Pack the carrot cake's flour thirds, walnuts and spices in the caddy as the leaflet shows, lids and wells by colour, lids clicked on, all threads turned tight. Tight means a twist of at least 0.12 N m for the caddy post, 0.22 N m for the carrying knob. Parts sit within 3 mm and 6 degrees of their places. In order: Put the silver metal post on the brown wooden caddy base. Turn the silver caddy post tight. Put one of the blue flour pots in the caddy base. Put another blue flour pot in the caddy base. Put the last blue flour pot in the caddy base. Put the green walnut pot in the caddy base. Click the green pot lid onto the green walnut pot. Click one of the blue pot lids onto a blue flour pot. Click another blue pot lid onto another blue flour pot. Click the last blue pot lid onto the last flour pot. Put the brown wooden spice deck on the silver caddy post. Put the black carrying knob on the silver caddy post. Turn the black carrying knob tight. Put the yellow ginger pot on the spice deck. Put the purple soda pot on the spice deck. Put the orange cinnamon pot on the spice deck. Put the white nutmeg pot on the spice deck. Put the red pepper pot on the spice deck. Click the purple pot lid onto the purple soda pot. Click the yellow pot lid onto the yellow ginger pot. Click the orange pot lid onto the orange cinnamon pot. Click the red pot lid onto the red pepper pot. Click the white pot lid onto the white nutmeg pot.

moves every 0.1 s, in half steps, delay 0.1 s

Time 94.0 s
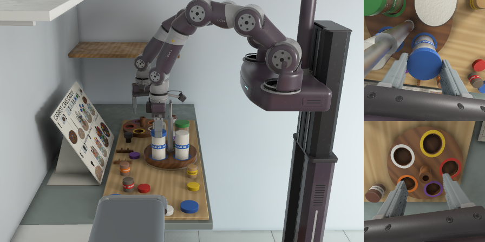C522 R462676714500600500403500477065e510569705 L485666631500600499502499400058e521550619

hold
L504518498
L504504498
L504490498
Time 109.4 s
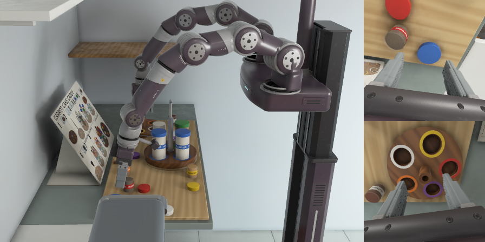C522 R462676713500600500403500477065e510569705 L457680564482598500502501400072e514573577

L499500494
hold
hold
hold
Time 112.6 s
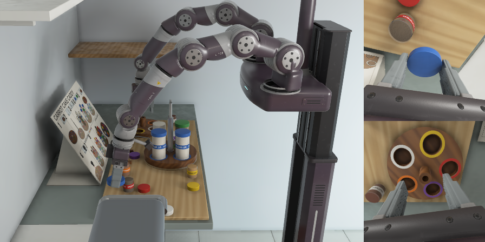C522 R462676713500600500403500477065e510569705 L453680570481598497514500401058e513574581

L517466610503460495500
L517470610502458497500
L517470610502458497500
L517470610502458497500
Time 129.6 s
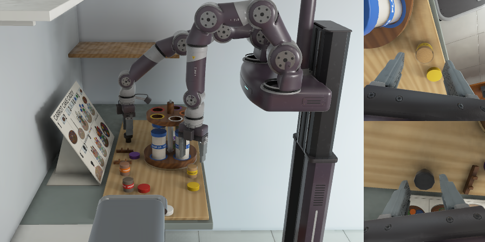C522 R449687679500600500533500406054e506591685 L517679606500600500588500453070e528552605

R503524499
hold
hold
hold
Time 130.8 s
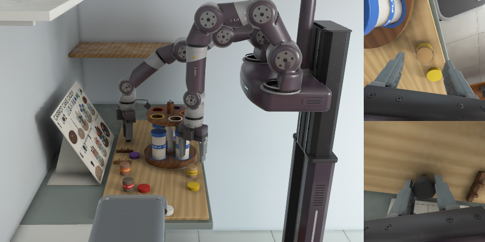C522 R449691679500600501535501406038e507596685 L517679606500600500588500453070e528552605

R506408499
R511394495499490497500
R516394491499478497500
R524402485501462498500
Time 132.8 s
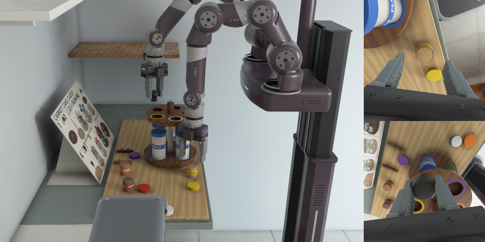C522 R480637657499600500576501565038e529534674 L517679606500600500588500453070e527552605

R538472475500436500500
R538472475500436500500
R539470474500436500500
R538470472501436498500
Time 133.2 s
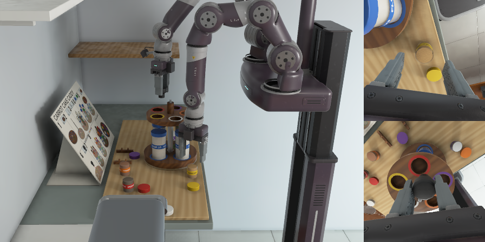C522 R488632651499600500536500593038e535528672 L517679606500600500588500453070e527552605

R537470474501436498500
R537470474500436500500
R537476477500440500500
R528492483500454500500
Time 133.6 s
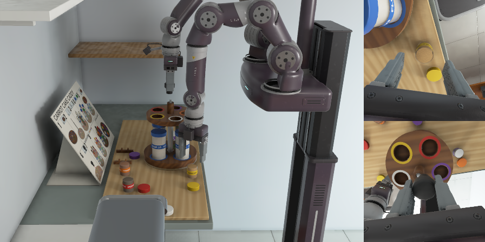C522 R496625646499600500489500599038e542523670 L517679606500600500588500453070e527552605

R517506490498474499500
R508508496498488499500
hold
hold
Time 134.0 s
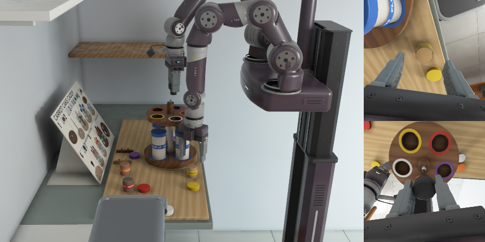C522 R498626643499600500471500596038e544522669 L517679606500600500588500453070e527552605

hold
R494506498
R485512497
R487518498
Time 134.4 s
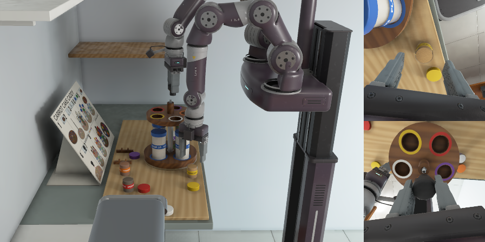C522 R498627643499600500471500596038e543523669 L517679606500600500588500453070e527552605

R493518500
R500510500
hold
hold
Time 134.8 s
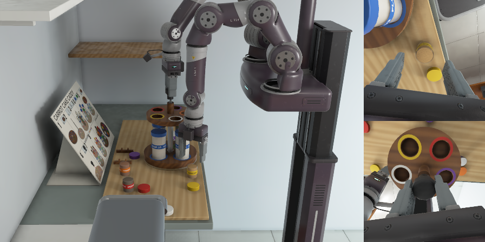C522 R496631643499600500471500596038e541526668 L517679606500600500588500453070e527552605

R502498501
hold
R500500500
R500502500
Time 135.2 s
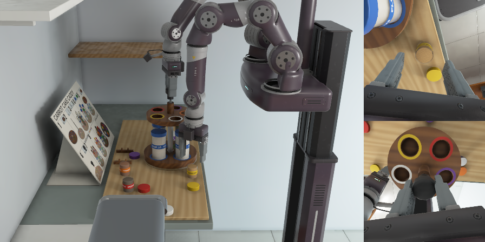C522 R496631643499600500471500596038e541526668 L517679606500600500588500453070e527552605

R502508501
R502514501
R503512502
hold
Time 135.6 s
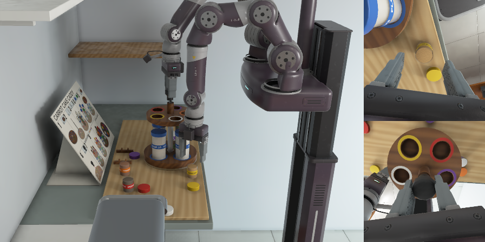C522 R495631643499600499471500596038e540526668 L517679606500600500588500453070e527552605

hold
R506504502
R509496504
R514484504
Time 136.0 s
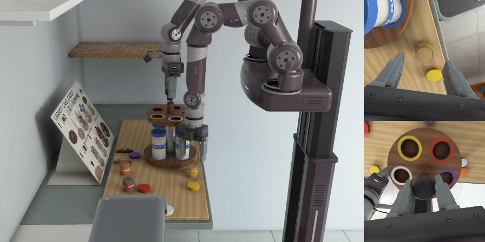C522 R495631643499600499471500596038e540526668 L517679606500600500588500453070e527552605

R514472504
R512474503
R511480502
R504488501
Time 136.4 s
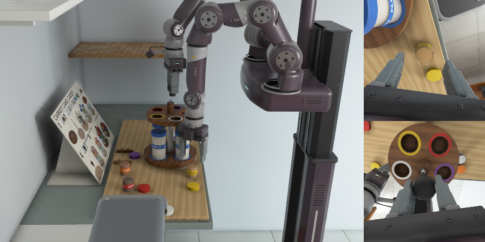C522 R497628644499600499471500596038e543523669 L517679606500600500588500453070e527552605

R502494501
hold
hold
R495504497
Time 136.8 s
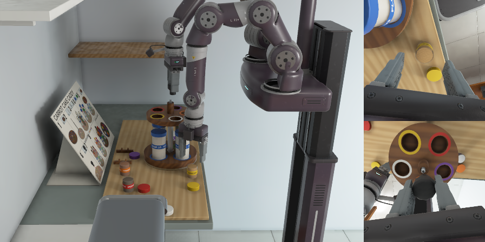C522 R498626644499600500471500596038e544523670 L517679606500600500588500453070e527552605

R488512497
R488516497
R494518498
R500510500
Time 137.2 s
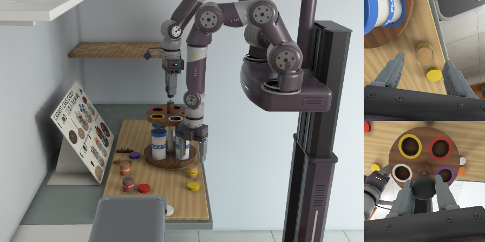C522 R495629643500600500471500596038e541525668 L517679606500600500588500453070e527552605

hold
hold
hold
R502502501
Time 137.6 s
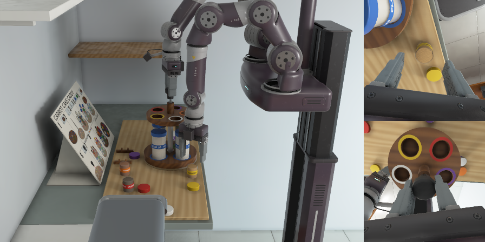C522 R495630643499600500471500596038e541525668 L517679606500600500588500453070e527552605

hold
R502504501
R502506501
R503510499
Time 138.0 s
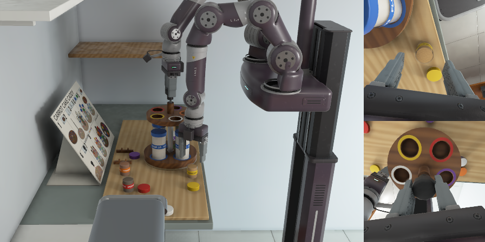C522 R495631643499600500471500596038e540526668 L517679606500600500588500453070e527552605

R503510499
hold
hold
hold
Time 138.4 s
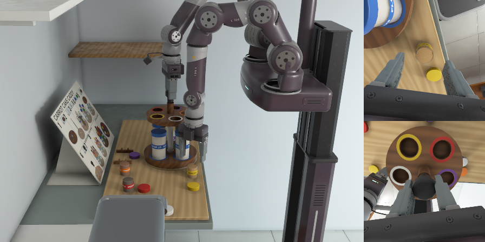C522 R496633643500600500471500596038e539527667 L517679606500600500588500453070e527552605

R499498502500550500500
R501498503500600500500
R502498501500618500500
R502498501500620500500
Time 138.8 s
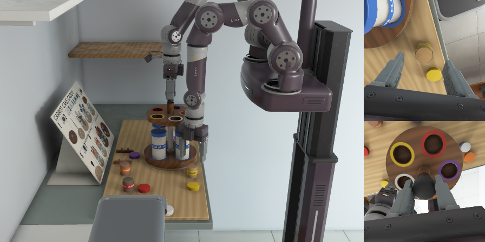C522 R496633643500600500518500598038e539527667 L517679606500600500588500453070e527552605

R503498502497620501500
R503498502497620501500
R503498502498620499500
R503498502498618499500
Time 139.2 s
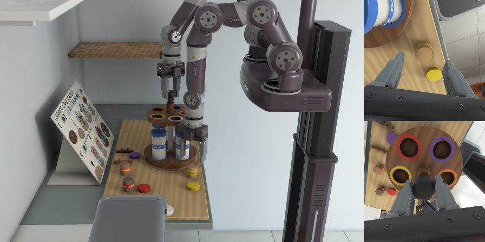C522 R496633643500600501588500547038e539527667 L517679606500600500588500453070e527552605

R503498502500620500500
R506498502500620500500
R506498502498620499500
R506498502498620499500
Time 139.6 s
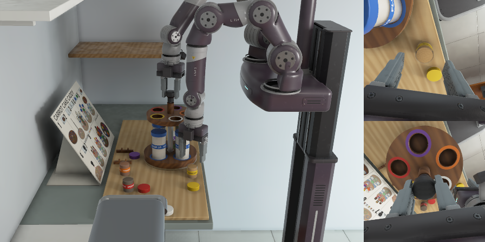C522 R495633643500600501596500471038e539527667 L517679606500600500588500453070e527552605

R506498499498618499500
R506498499498618499500
R506498499498620499500
R506498499498620499500
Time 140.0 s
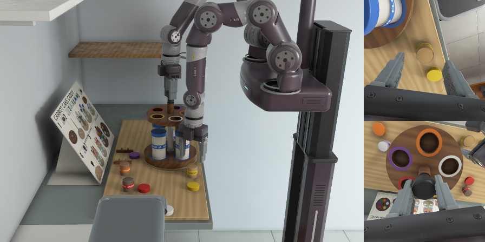C522 R495633643500600501527501404038e539527667 L517679606500600500588500453070e527552605

R505498496497618498500
R505498496496620499500
R504498498497620501500
R502498497497620501500
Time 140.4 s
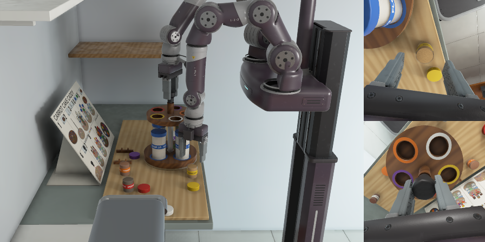C522 R495633643500600501442501419038e539527667 L517679606500600500588500453070e527552605

R502498497497618501500
R502498497497618501500
R502498497496620502500
R499498497496620502500
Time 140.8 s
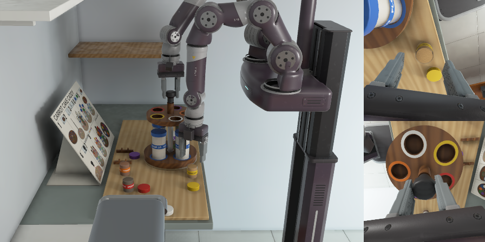C522 R496633643501600500400501494038e539527667 L517679606500600500588500453070e527552605

R499498497499620502500
R501498498499612502500
R498498499499570502500
R498498499
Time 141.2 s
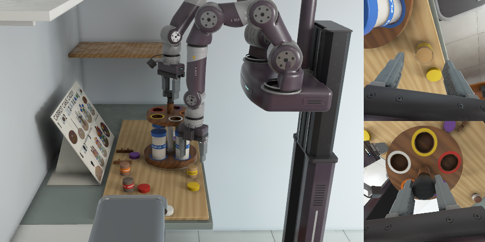C522 R496633643500600500428500570038e539527667 L517679606500600500588500453070e527552605

R498498499499504502500
hold
R498498499499500502516
hold
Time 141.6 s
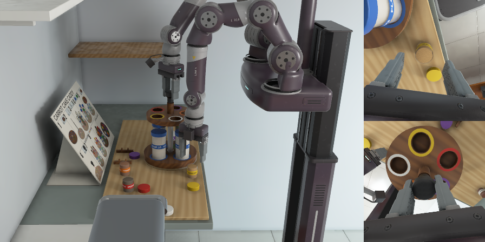C522 R496633643500600500432500573038e539527667 L517679606500600500588500453070e527552605

hold
hold
R504498501500490500500
R504498501502450501500
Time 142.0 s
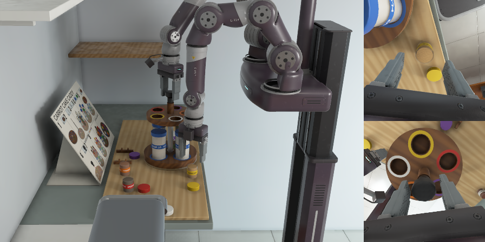C522 R495633643500600499432500573054e539527667 L517679606500600500588500453070e527552605

R504498501502408501500
R503498499502388501500
R502498501502386501500
R502500501500384500500
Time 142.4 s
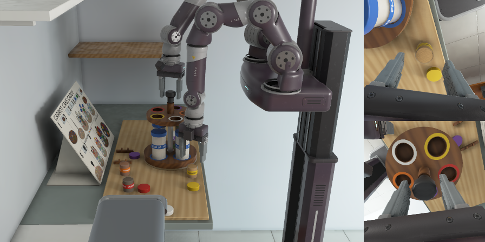C522 R495633643499600500401499514054e539527667 L517679606500600500588500453070e527552605

R503498502500384500500
R504498501502384501500
R503498499502384501500
R502500501503384499500
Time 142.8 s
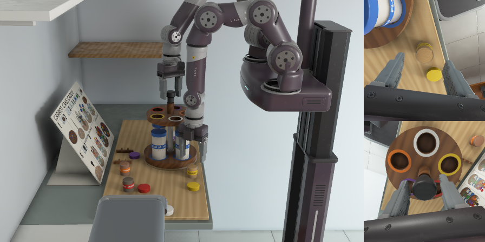C522 R496633643499600500426500433054e539527667 L517679606500600500588500453070e527552605

R502498501500384500500
R502498501500384500500
R503498502502384501500
R504498501502384501500
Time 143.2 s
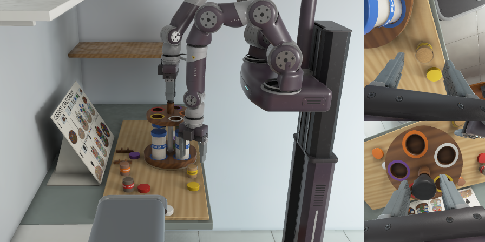C522 R495633643500600500503500400054e539527667 L517679606500600500588500453070e527552605

R503498499502384501500
R502498501502386501500
R502500501500384500500
R502500501500384500500
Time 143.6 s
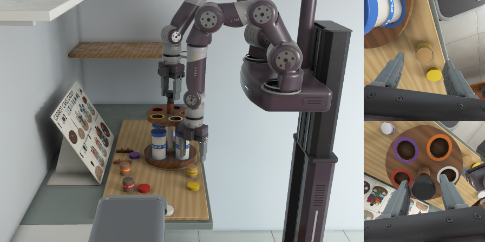C522 R496633643500600500578500438054e539527667 L517679606500600500588500453070e527552605

R502498501502384501500
R502498501502384501500
R502498501502384501500
R502498501502386501500
